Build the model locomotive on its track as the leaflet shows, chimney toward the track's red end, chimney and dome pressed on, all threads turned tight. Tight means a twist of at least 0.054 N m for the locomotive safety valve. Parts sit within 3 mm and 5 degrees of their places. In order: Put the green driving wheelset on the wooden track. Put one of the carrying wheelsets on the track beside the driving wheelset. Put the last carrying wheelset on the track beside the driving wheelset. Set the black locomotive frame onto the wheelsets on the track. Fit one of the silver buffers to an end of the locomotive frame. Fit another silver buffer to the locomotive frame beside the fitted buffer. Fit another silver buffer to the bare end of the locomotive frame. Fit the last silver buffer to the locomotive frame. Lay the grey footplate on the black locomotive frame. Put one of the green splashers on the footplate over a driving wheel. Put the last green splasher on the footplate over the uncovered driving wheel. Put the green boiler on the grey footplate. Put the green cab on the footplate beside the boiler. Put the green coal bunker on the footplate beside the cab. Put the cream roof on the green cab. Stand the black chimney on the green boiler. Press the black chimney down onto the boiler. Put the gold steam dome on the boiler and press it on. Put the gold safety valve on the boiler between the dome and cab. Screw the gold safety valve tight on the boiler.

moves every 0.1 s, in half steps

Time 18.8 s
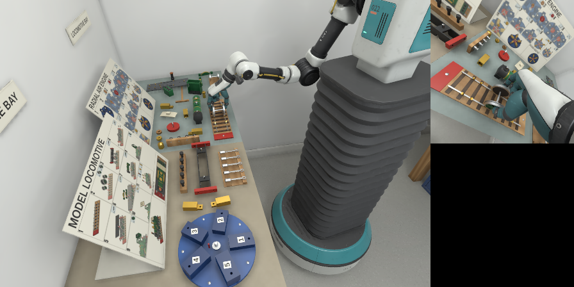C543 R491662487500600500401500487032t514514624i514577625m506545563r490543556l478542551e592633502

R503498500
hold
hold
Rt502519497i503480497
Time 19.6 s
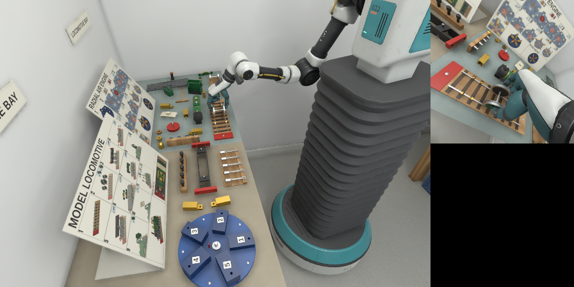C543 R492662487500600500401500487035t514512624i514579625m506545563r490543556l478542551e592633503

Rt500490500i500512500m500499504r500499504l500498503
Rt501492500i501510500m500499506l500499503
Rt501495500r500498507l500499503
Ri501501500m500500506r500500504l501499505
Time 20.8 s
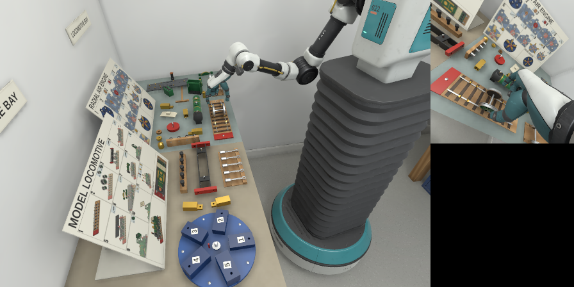C543 R491652488500600500401500487048t515504625i515590626m506544574r490540565l478539559e589632505

R498480560r500500501
R497486584
R496490604
R495494612
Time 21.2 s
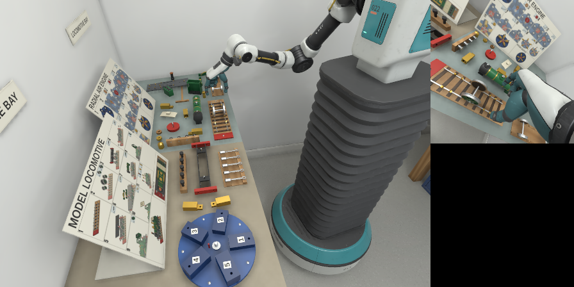C543 R490649504500600500401500487048t515504625i515590626m506544574r490540566l478539559e589625525

R496496614
R496496614
R496496614
R495496616
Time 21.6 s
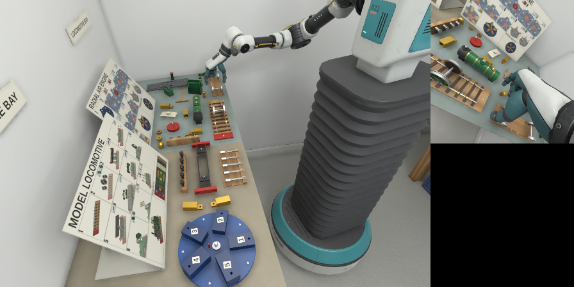C543 R489649527500600500401500487048t515504625i515590626m506544574r490540566l478539559e591607549

R493496617
R495496616
R495496616
R494496613
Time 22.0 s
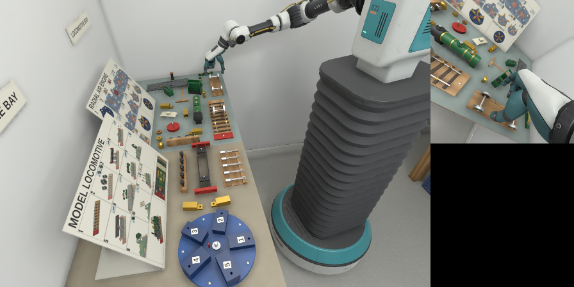C543 R487649552500600500401500487048t515504625i515590626m506544574r490540566l478539559e591590561

R495504612
R495510609
R496522592
R496532569
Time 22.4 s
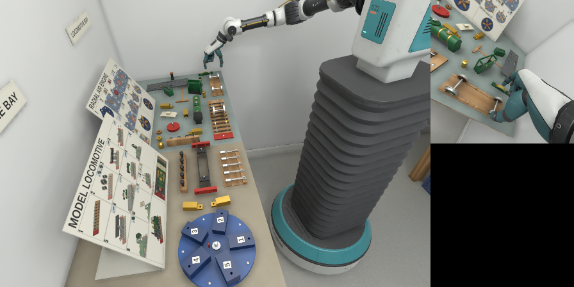C543 R486651574500600499401500487048t515504625i515590626m506544574r490540566l478539559e587589560

R500538538
R502534517
R503522502
hold
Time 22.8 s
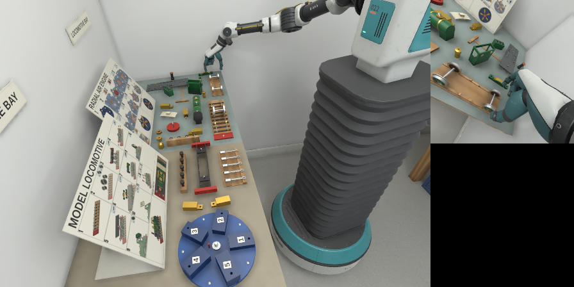C543 R485659580500600499401500487048t515504625i515590626m506544574r490540566l478539559e582594555

hold
hold
hold
hold
R502510497
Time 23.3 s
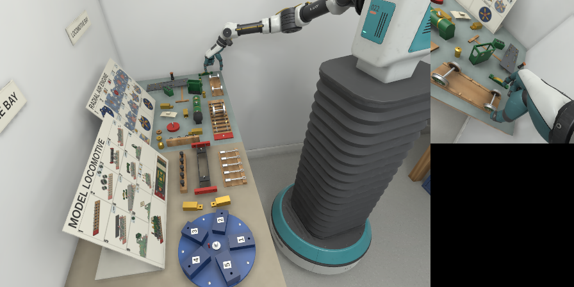C543 R485659580500600500401500487048t515504625i515590626m506544574r490540566l478539559e582594555

R502524497500502500500
R502534497
R501534498
R501528498502500501500
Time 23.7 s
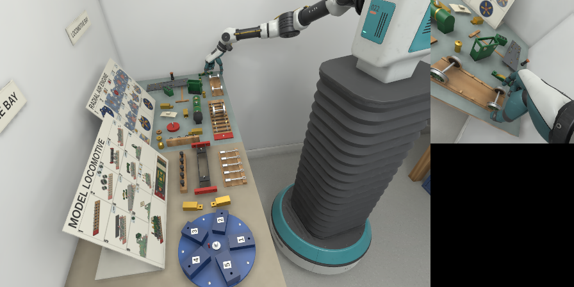C543 R485667580500600499401500488048t515504625i515590626m506544574r490540566l478539559e579598551

R502518497
R504508495
hold
hold
hold
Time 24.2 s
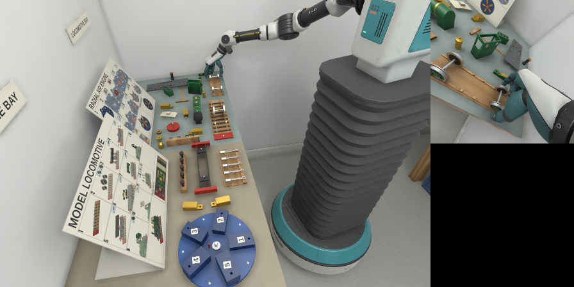C543 R485669580500600500401500488048t515504625i515590626m506544574r490540566l478539559e578599549

hold
hold
R504494498
hold
R504494498
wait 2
Rt500504500i500496500
hold
Rt500504500i500496500
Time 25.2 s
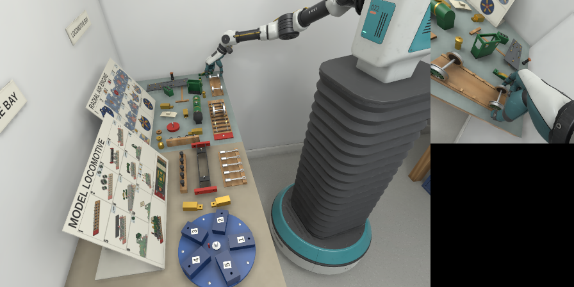C543 R485669580500600500401500488042t515507625i515586626m506544574r490540566l478539559e578599549

Rt500504500i500496500
Rt500504500i500496500
Ri500495500
Rt500503500i500495500
Rt500503500i500495500
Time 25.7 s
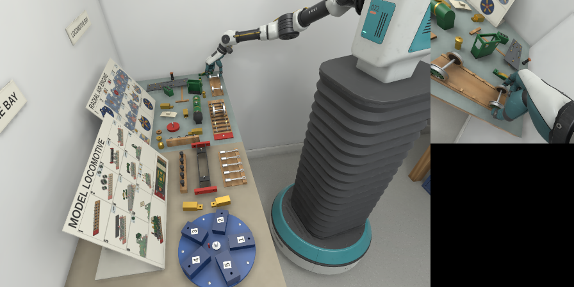C543 R485669580500600500401500488036t515511625i516581626m506544574r490540566l478539559e578599549

Rt500503500i500495500
Rt500504500i499500500
Ri500496500
Rt501512499i501487498m500500498r500500498l500500498
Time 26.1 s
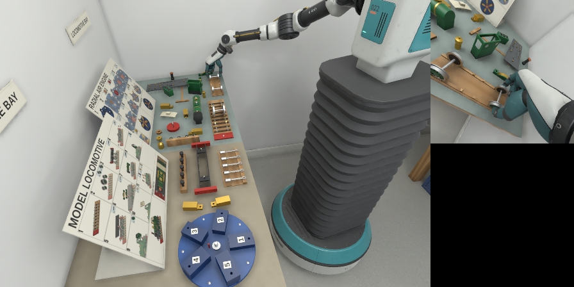C543 R485669580500600500401500488033t515513625i515579626m506544574r490540566l478539559e578599549

Rt501519497i502479496m500500497r500500497l501500497
Rt501521496i502478495m500500497
Rt501523496i502477495m500500497r500500497l501501497
Rm500500497r500500497
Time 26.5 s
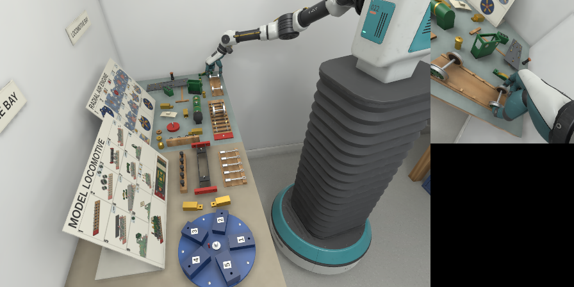C543 R485669580500600500401500488031t515514624i515577625m506544570r490540562l479540556e578599549

Ri503477495m500500497l500500498
Rm500500497r500500497l500500498
hold
R502492497m500500497r500501497l500501498
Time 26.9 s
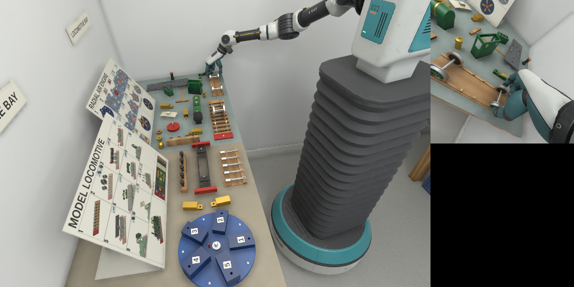C543 R485669580500600500401500488031t515514624i515577625m506544567r490540559l479540554e578599549

R504476498
R504458498m500500497r500501498l500501498
R504452495
R503452490
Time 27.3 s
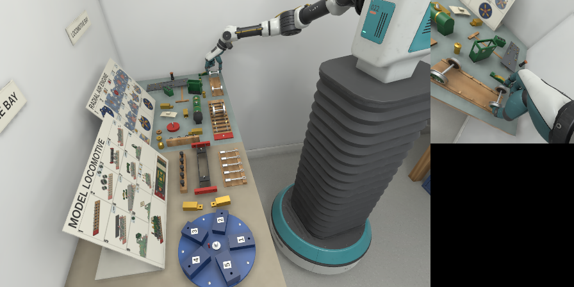C543 R485662580500600500401500488031t515514624i515577625m506544564r490541557l478541552e581597553

R503448480m500501499r499501499l500501499
R505444465
R505448440
R506458415
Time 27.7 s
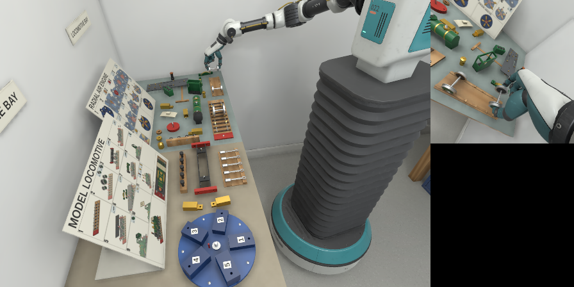C543 R486652571500600500401500488032t515514624i515577625m506545563r490542556l478542551e587590559

R508472397
R509484387
R507492383
R507496383
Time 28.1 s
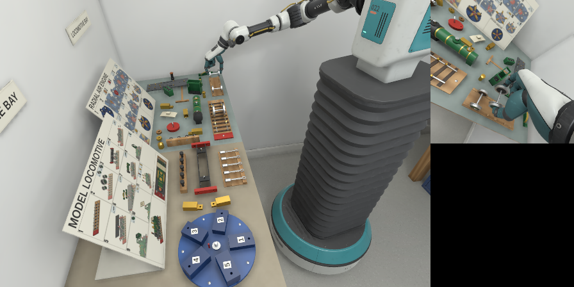C543 R487650549500600500401500488032t515514624i515577625m506545563r490542556l478542551e591591560

R507496383
R507498383
R505498384
R507502383
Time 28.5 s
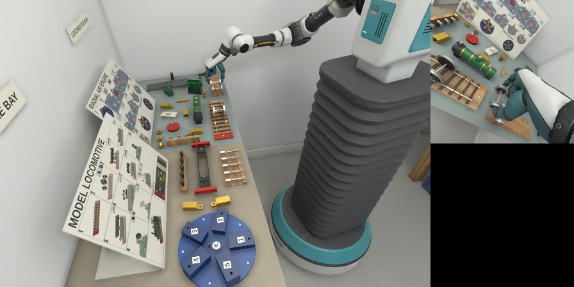C543 R489650526499600500401500488032t515514624i515577625m506545563r490542556l478542551e591608549

R506512390
R506524400
R506536423
R504544444
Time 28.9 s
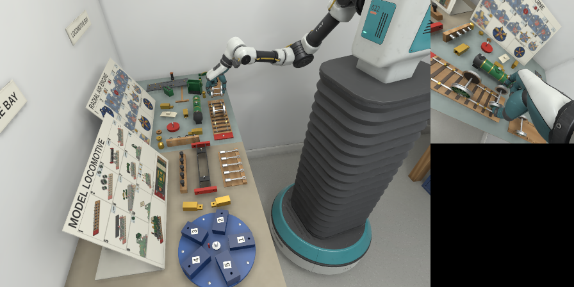C543 R490656507500600500401500488032t515514624i515577625m506545563r490542556l478542551e591624528

R502544471500498500500
R501534486
R502518497
R502504497
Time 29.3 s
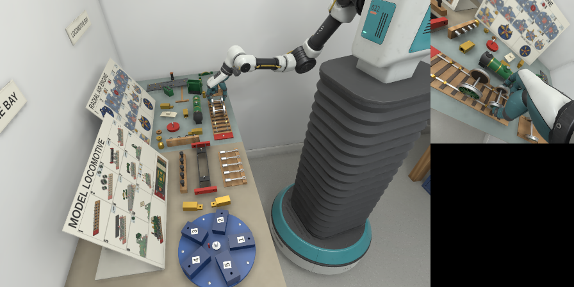C543 R490662505500600500401500487032t515514624i515577625m506545563r490542556l478542551e592628522

hold
hold
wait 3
R500498500
hold
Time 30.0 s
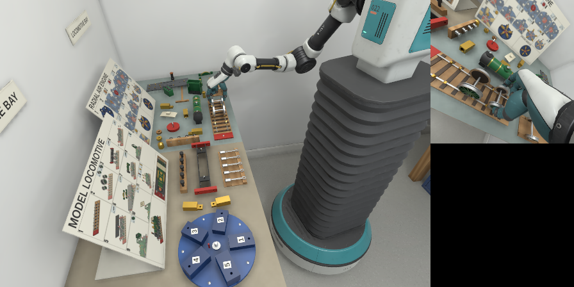C543 R490663505500600500401500487032t515514624i515577625m506545563r490542556l478542551e592628522

R498498499
hold
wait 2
Rt503523496r500501499
hold
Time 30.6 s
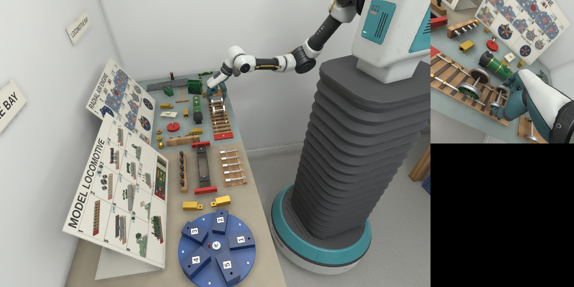C543 R489663505500600500401500487032t515514624i515577625m506545563r490542556l478542551e592628521

hold
R501498498
R501504498500502500500
R501508498
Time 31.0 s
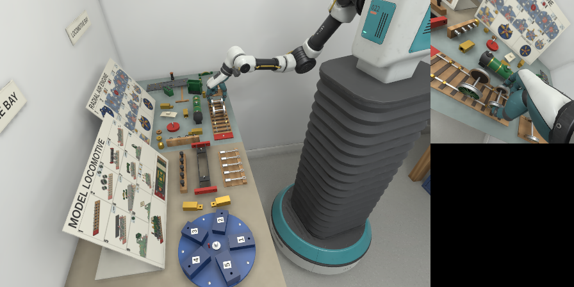C543 R489663505500600500401500487032t516514624i515577625m506545563r490543555l478542551e592628521

R501508498500502500500
R500508500500502500500
R500508500
R500508500
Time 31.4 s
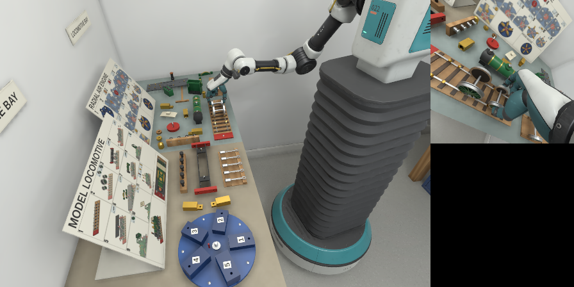C543 R489666505500600500401500489032t516514624i515577625m506545563r490543555l478542551e592628520

R501504498
R501502498
hold
hold
Rt500523496
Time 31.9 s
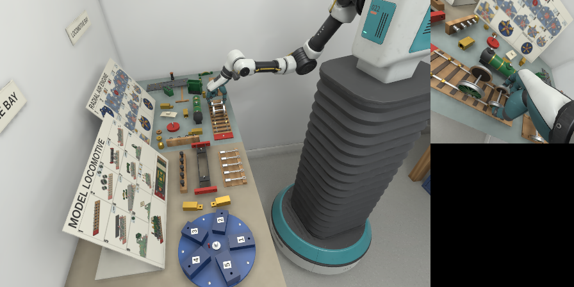C543 R489667505500600500401500489032t516514624i515577625m506545563r490543555l478542551e592628520

hold
hold
Rt501516498i502484498
Rt500505500i500495500
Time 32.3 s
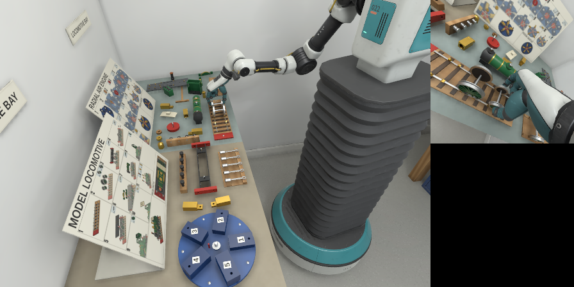C543 R489667505500600500401500489032t515514624i515577625m506545563r490543555l478542551e592628520

Rt501499500i500501500
Rt501497500i500503500
Rt500495500i500506500m500500501r500500501
Rt500489500i500512500m500499505r500499502l500499501
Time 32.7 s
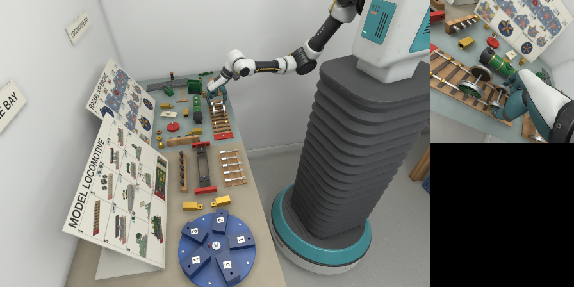C543 R489667505500600500401500489037t515511624i515581626m506545563r490543556l478542551e592628520

Rt500492500i500509500m500498507r500498506l500498503
Rt500496500m500498508r500499504l500498505
Rm500500506r500499506l501499503
Rm500501504r500499504l501499505
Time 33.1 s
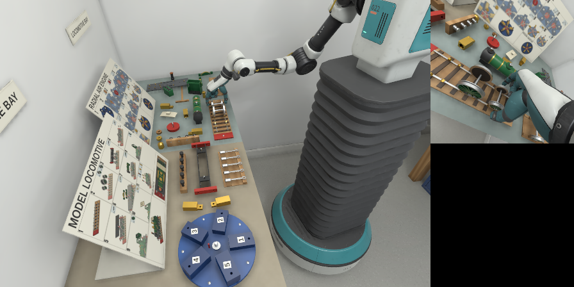C543 R489667505500600500401500489047t515504625i515590626m506543572r490541561l478540555e592628520

R501492498r500499505l501499504
R501474498r500500502l501499504
R501454498m500500501r500500502l500500502
R501448498
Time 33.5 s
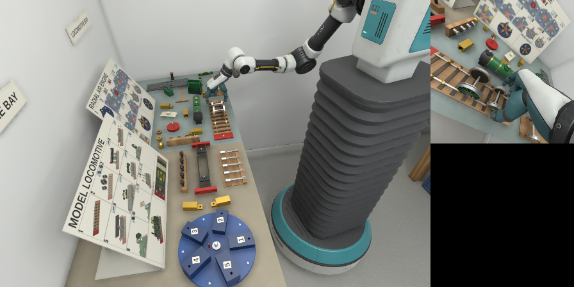C543 R489663505500600500401500489048t515504625i515590626m506544574r490540565l479539559e591628521

R502454501
R501464511
R502472527
R503482551
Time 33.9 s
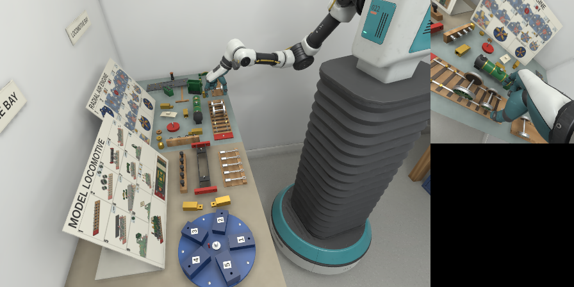C543 R489655508500600500401500489047t515504625i515590626m506544574r490540566l478539560e590625527

R502486568
R503490574
R503494567500498500500
R503496557
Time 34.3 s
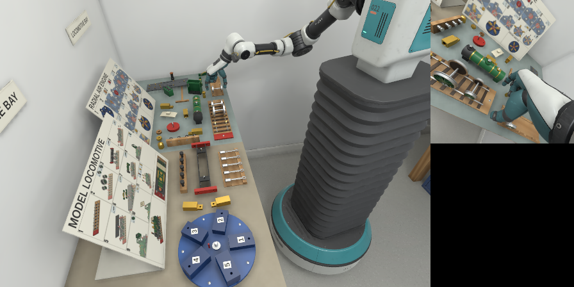C543 R490654522500600500401500488047t515504625i515590626m506544574r490540566l478539560e592615542

R502496552
R501500560
R501502570
R503508574
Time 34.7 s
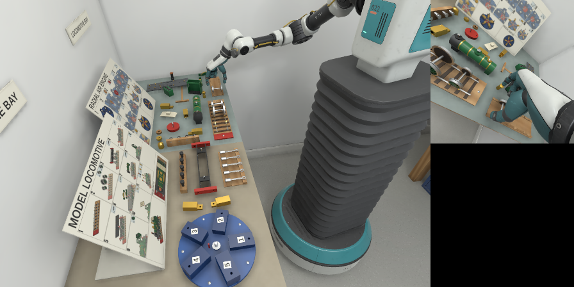C543 R490655535500600500401500488047t515504625i515590626m506544574r490540566l478539560e593605552

R503514567
R502518545
R501518521
hold
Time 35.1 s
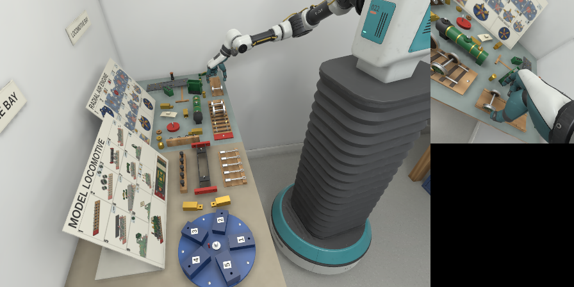C543 R490658545500600500401500488047t515504625i515590626m506544574r490540566l478539560e594600556

R501502498
hold
hold
hold
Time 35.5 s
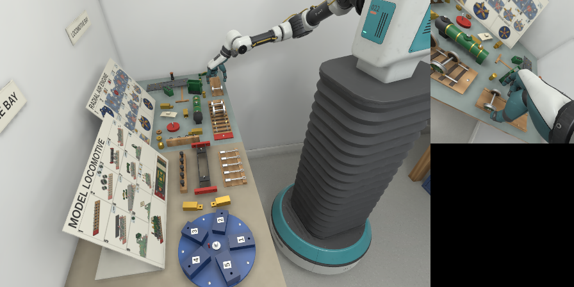C543 R490659545500600500401500488047t515504625i515590626m506544574r490540566l478539560e594601555

R501510498
R501526498
R500536497
R498536499
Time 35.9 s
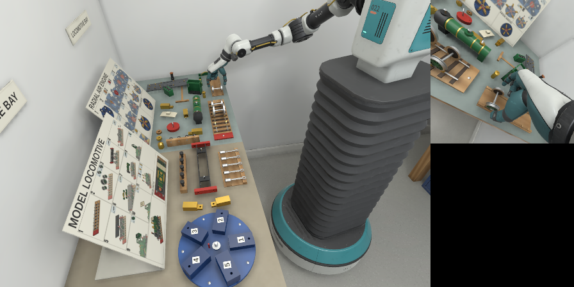C543 R490665545500600500401500488047t515504625i515590626m506544574r490540566l478539560e594605552

R501530498
R501520498
R501508498
R501502498
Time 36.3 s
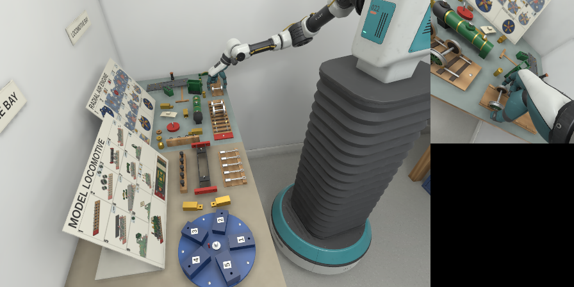C543 R489669545500600500401500488047t515504625i515590626m506544574r490540566l478539560e593608549

hold
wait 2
Rt500504500i500496500
hold
Ri500496500
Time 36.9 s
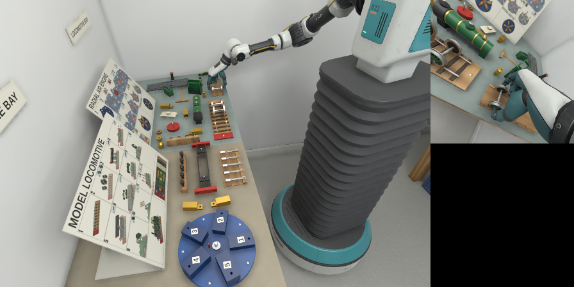C543 R489669545500600500401500488042t515507625i515586626m506544574r490540566l478539560e593609549

Rt500503500i500496500
Rt500503500i500496500
Rt500503500i500496500
Rt500503500i500496500
Rt500503500i500496500
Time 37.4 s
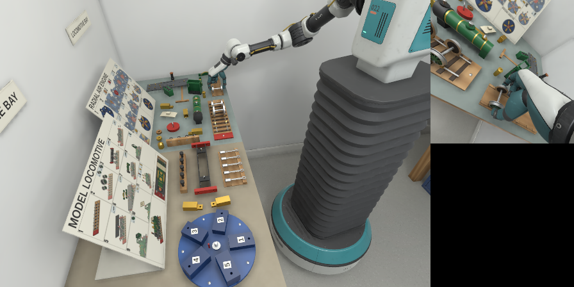C543 R490669545500600500401500488037t515510625i516581626m506544574r490540566l478539560e593609549

Rt500503500i500495500
Rt500503500i500495500
Rt500504500i499500500
Rt500506499i500493499m500500499r500500499l501500499
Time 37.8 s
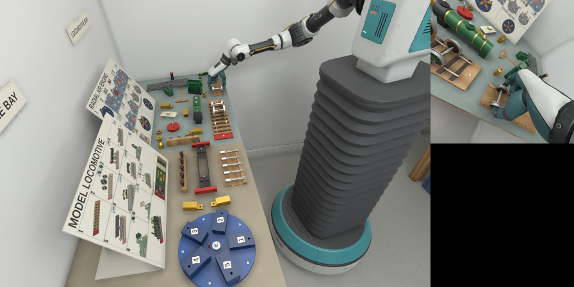C543 R489669545500600500401500488034t515513625i515579626m506544574r490540566l478539560e593609549

Rt501515498i501485497m500500497r500500497l501500497
Rt501521496i502477495
Rm500500497r500500497
Rt502523496i503477495m500500497r500500497l501500498
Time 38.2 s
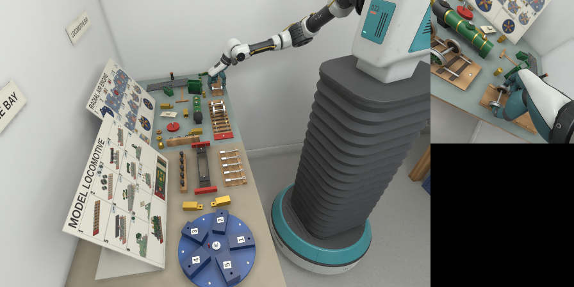C543 R489669545500600500401500488031t515514624i514577625m506544571r490540563l479539557e593609549

Rt501522496m500500497l501500498
Rm500500497r500500497l500500498
Rm500500497r500500497l500500498
R501492498
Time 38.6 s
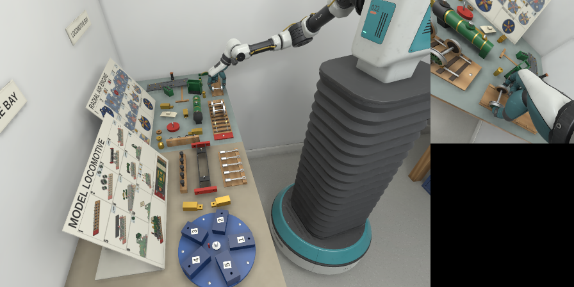C543 R489669545500600500401500488031t515514624i515577625m506544567r490540559l479539554e593609549

R501478498m500500497r500501497l500501498
R501464498
R501456496
R501454496m500501498r500501499l500501499
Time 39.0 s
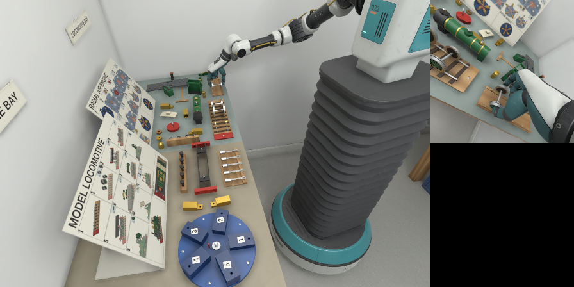C543 R489663545500600500401500488031t515514624i515577625m506544564r490541557l479540552e594605552

R502448488
R501442483500498500500
R502446478r499501499l500501499
R503458474501496498500
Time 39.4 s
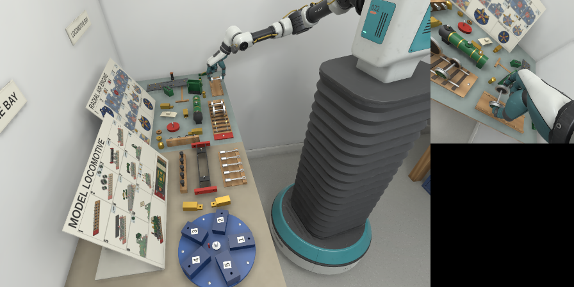C543 R490653542500600500401500487032t515514624i515577625m506545563r490542556l478542551e593597558

R502464466
R501464454500494500500
R502468443500494500500
R504474434500492500500
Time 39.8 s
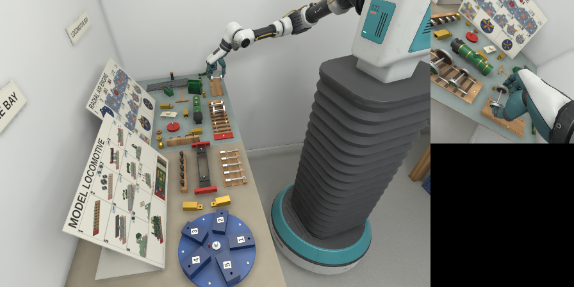C543 R490647533500600501401500483032t515514624i515577625m506545563r490542556l478542551e592597557

R503482441498494499500
R503490451498494499500
R503496451500494500500
R502498443500494500500
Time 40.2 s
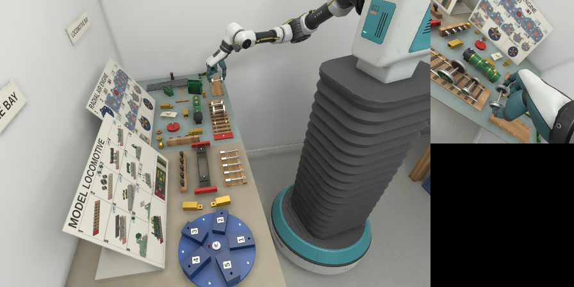C543 R491645522501600500402501479032t515514624i515577625m506545563r490542556l478542551e591605551

R502498430500492500500
R503496426500492500500
R503496438501492498500
R502496458
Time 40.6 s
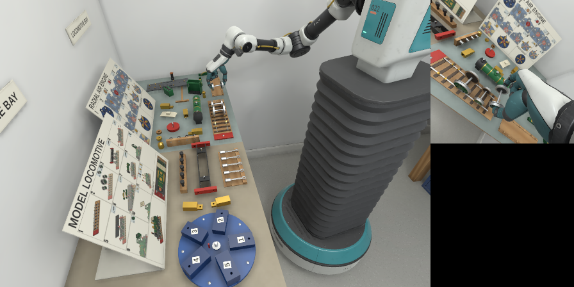C543 R491645510501600501404501474032t515514624i516577625m506545563r490542556l478542551e589616539

R502498478
R502498491
hold
hold
